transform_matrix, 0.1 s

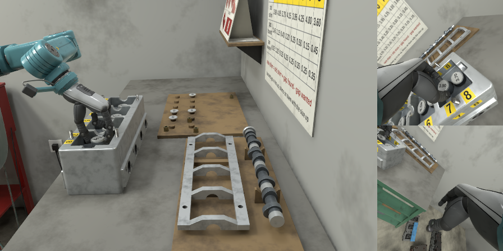R 501 -422 197, 1 0 -100, 99 12 1, 28, tips 15 17 124, 15 76 125, 6 44 74. L 627 -30 109, 1 -1 -100, -97 -23 -1, 18, tips 16 -24 124, 15 -69 125, 7 -45 63. Base. Camera 1044 -677 430, -25 89 -38, 97 26 -4
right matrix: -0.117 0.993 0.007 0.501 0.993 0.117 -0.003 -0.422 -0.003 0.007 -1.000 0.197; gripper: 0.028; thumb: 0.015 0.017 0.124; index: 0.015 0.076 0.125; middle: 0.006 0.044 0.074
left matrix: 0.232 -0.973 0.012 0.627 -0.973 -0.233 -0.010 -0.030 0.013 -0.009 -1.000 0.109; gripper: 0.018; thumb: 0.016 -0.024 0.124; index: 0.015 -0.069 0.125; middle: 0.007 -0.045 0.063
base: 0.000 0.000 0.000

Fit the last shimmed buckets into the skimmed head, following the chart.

left matrix: 0.231 -0.973 0.013 0.627 -0.973 -0.231 -0.009 -0.030 0.012 -0.011 -1.000 0.105; gripper: 0.003; thumb: 0.016 -0.037 0.121; index: 0.017 -0.057 0.123
